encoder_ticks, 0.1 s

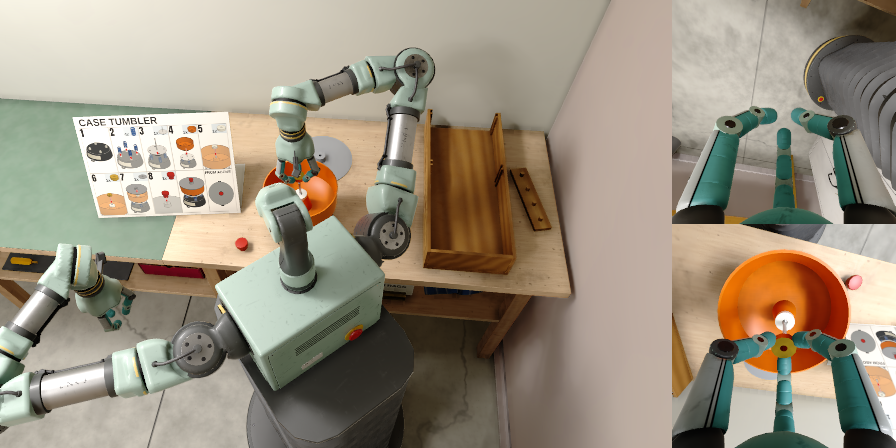R joints 128 46 -102 129 -94 105 -164, 345 -192 239, 0 -1 -100, 87 50 0, 23, tips 0 -19 146, 17 10 146, -17 10 146. L joints 112 76 -100 137 -117 115 -63, 314 340 141, 0 1 -100, 8 -100 -1, 20, tips 0 18 147, 15 -9 147, -15 -9 146. Torso joints 342. Base. Camera -389 191 1238, 46 -31 -83, -58 -82 -2
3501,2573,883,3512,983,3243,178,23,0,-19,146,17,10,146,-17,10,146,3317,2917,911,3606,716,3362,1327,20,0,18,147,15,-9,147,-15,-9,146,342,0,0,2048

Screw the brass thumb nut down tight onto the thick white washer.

3486,2575,878,3525,972,3228,146,8,0,-3,138,1,-2,136,0,-3,136,3317,2918,911,3607,716,3362,1327,20,0,18,147,15,-9,147,-15,-9,146,342,0,0,2048
